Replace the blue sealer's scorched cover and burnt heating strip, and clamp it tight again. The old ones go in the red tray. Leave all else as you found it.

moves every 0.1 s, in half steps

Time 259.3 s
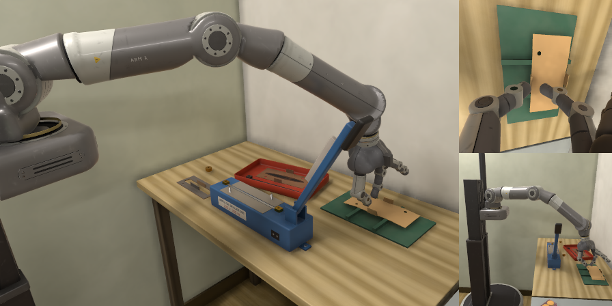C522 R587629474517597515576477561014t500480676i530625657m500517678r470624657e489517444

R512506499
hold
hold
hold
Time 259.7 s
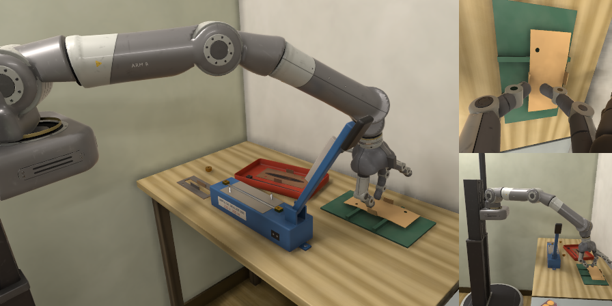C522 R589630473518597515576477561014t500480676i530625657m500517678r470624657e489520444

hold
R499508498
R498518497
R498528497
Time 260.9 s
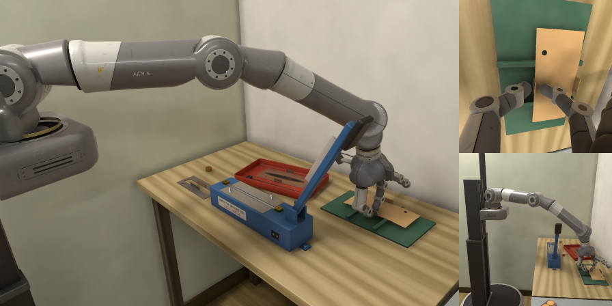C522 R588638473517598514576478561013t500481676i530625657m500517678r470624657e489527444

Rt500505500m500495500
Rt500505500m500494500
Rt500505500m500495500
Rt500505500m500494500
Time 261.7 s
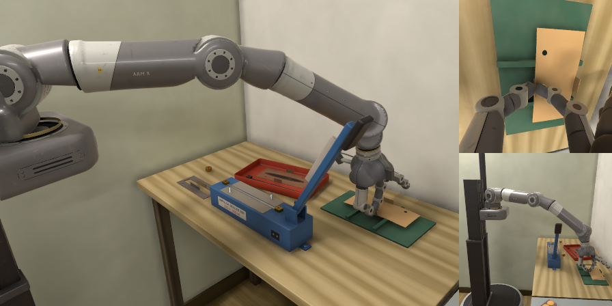C522 R588638473517598514576478561000t500488676i530621660m500509678r470620660e489527444

Rt500510495i500492507m500485493r500492506
R500498500502500499500t500510496i500492506r500492506
R500486500502500496500i500492506r500492505
R499468498505500494500i500492505r500492505
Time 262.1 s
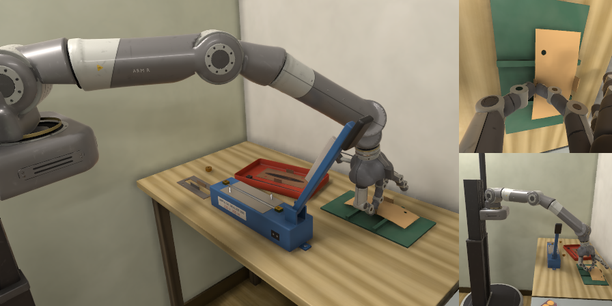C522 R588636473519597515576475561000t500488676i530611668m500509678r470610667e490524444

R496442498510500487500i500492505r500492505
R489426498512500483500i500492505r500493504
R469424499512500486500i500492505r500493504
R441436502508498491500r500493504
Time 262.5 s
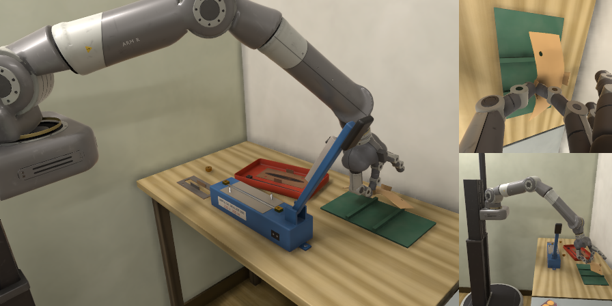C522 R583621473530593523572462558000t500489676i530602673m500509678r470602672e488501438

R421448505505498496500
R406458506502500499500i500499500r500494503
R399466506
R398468505501500502500
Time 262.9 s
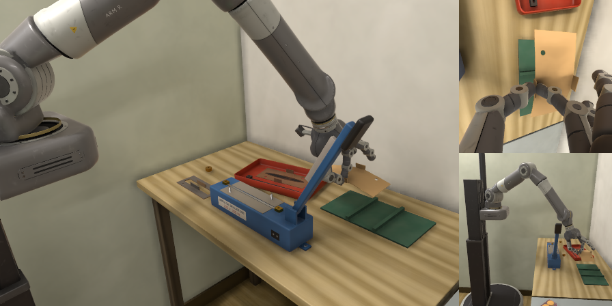C522 R563612474532591525571459557000t500489676i530600674m500509678r470596675e479478434

R398472505501500502500i500497501m500486494r500498501
R395478504501500502500
R393484508502500499500i500496502
R394490505503500498500
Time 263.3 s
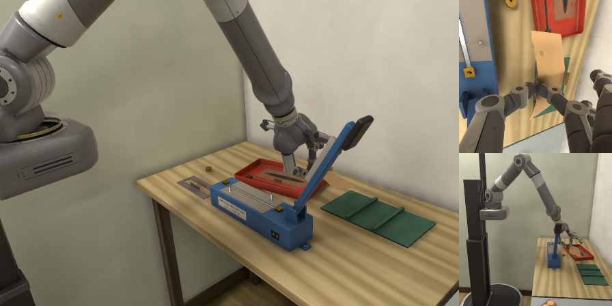C522 R540607476534590526570457557000t500489676i530597676m500509678r470595676e470464431

R394496505503498498500
R394502505505498496500
R393508508505500496500
R394512505505500496500e494492469
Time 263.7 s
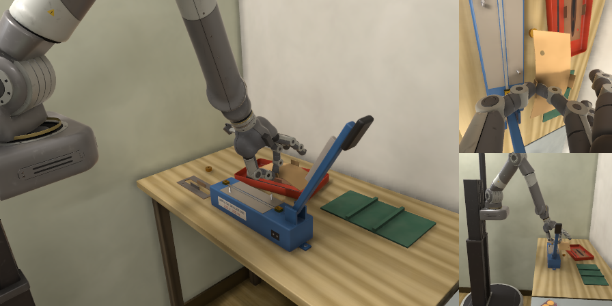C522 R520607476537588529569453556000t500489676i530596676m500509678r470595676e464457425

R396514506506500495500e503502468
R400516503505500494500e509508478
R416520506505500494500e518520487
R446526506506498495500e529532488
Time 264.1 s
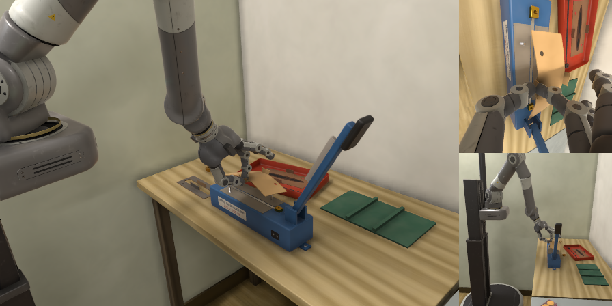C522 R498610477541585532566447553000t500489676i530595676m500509678r470595676e466459420

R474528502505498496500e532536489
R492526499503500498500
R497518500
R498508501502500499500
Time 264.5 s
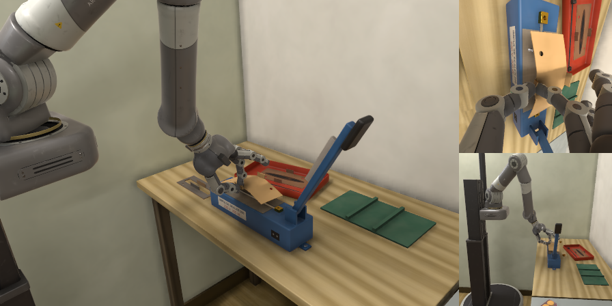C522 R495615478543583535565445552000t500489676i530595676m500509678r470595676e472466419

hold
hold
hold
R499508498502502496500
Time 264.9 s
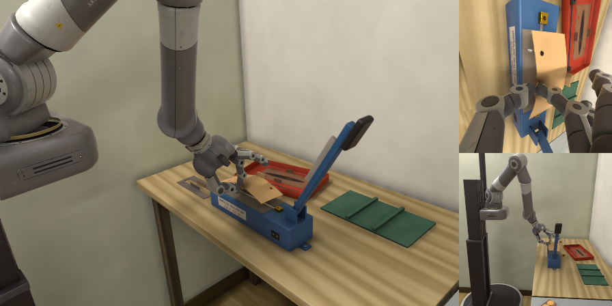C522 R495616478543583535565444552000t500489676i530595676m500509678r470595676e472466418

R496514495505502494500
R498516497504500495500
R499514498
R500512500
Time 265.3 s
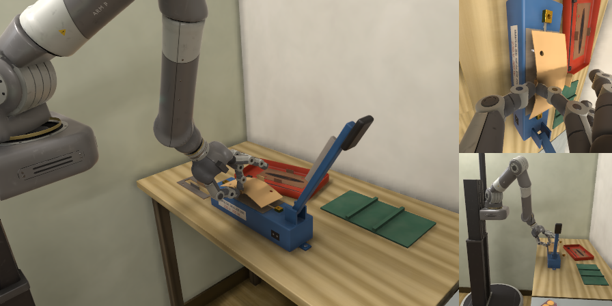C522 R494619477546581537563441550000t500489676i530595676m500509678r470595676e476472416

R500510500
R502510499
R500512500
R498512501
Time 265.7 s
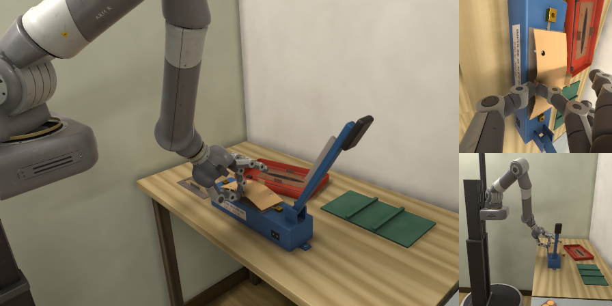C522 R494622477546581537563441550000t500489676i530595676m500509678r470595676e478474417

R500510500
R500506500
hold
hold
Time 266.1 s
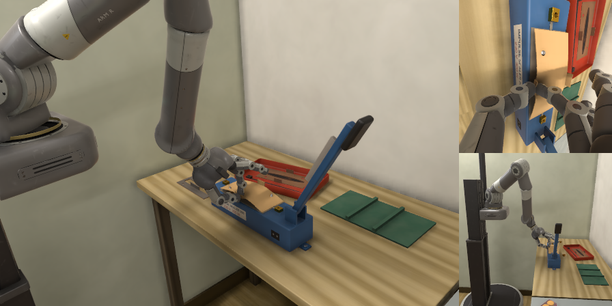C522 R494623477546580537563441550000t500489676i530595676m500509678r470595676e479476417

hold
R503502500491500512500
R504504502483500523500
R505504504478500527500
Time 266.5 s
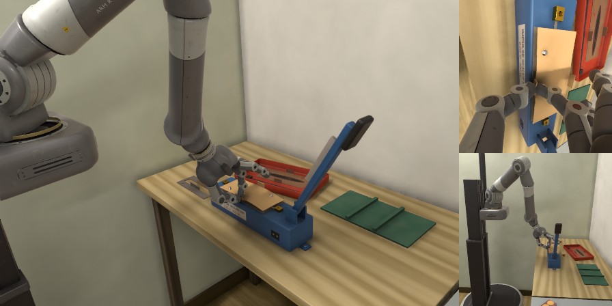C522 R495624477537588530569452555000t500489676i530595676m500509678r470595676e476471423

R504504502478502527500
R504500502479502526500e461464587
R505500504481500522500
R504500505488500517500t500505498m500493497
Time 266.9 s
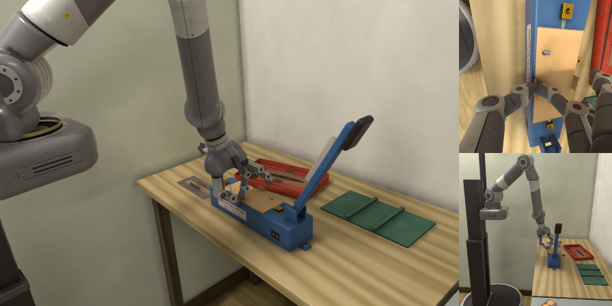C522 R495624478521596517575473560000t500489676i530595676m500509678r470595676e468463441

R501500504t500499500m500499500
R501500502497500502500t500498500m500501500
Rt500497500m500503500
Rt500496500m500504500
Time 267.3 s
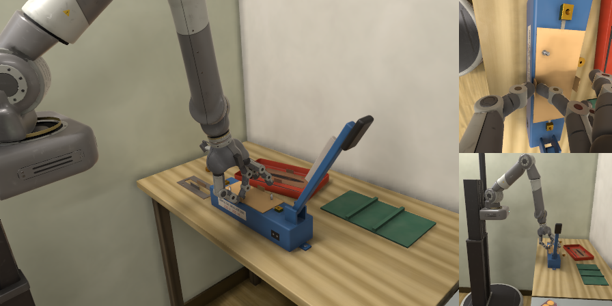C522 R495624478519597515576476560002t500486676i530595676m500511678r470595676e465462447

Rt500493500i500508496m500507500r500509496
Rt500494500i500517491r500519490
Ri500517490r500520489
Ri500515490r500517489
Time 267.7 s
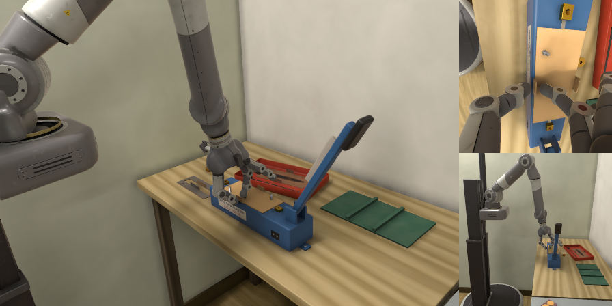C522 R495624478519597515576476560014t500481676i530611668m500517678r470613667e465462447

Rr500512491
Ri500508494r500509493
Ri500508494r500506494
Ri500506495
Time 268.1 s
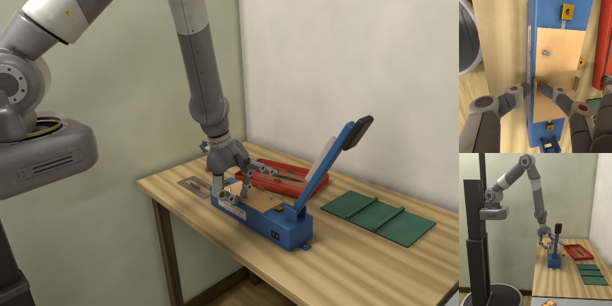C522 R495624478519597515576476560014t500480676i530618663m500517678r470621660e465462447

Ri500505496r500504496
Ri500505496r500505496
R500492500t500492500m500508500
R500478500t500487500i500505496m500513500
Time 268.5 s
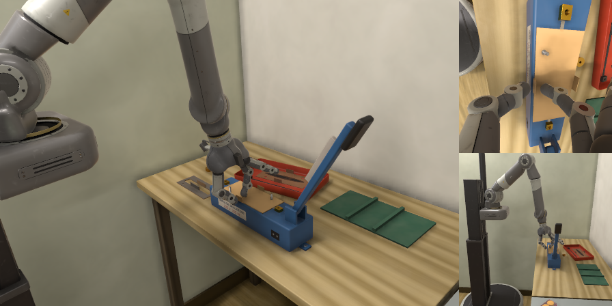C522 R495623478519597515576476560020t500477676i530621660m500521678r470624658e464461447

R498464504i500504496
R493454510
R481458532
R464474562502500499500t500499500
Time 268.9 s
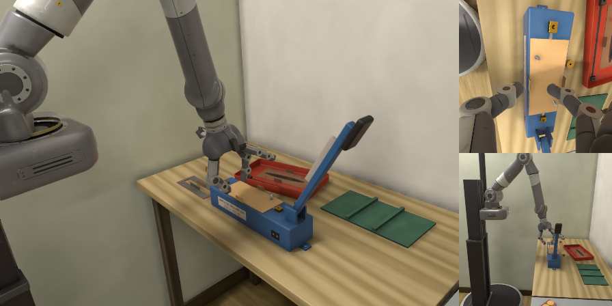C522 R493615481519597515576476560039t500468676i530624657m500530678r470625657e455454451

R452490582
R448496587
R450496583
R459498571497500502500
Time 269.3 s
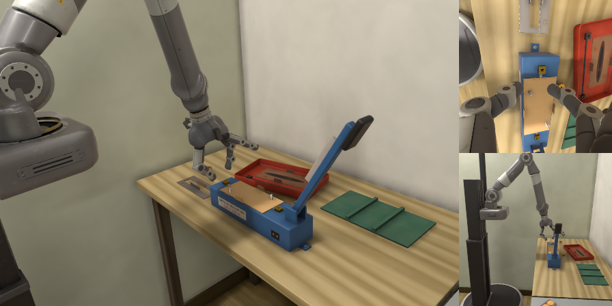C522 R481613501519597515576476560040t500467676i530625657m500530678r470625657e444453467

R466500564
R466500564496498505500
R462500566493498508500e430516566
R459500571492500509500e432522562
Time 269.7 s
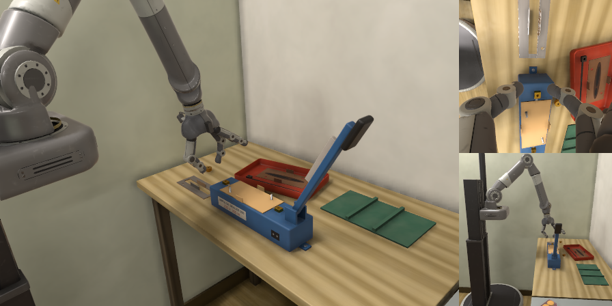C522 R473613516514598511577482561040t500467676i530625657m500530678r470625657e429456482

R457502578490500510500e430530563
R454502588488500514500e434538565
R454514588488500517500e452550562
R459530579488498514500
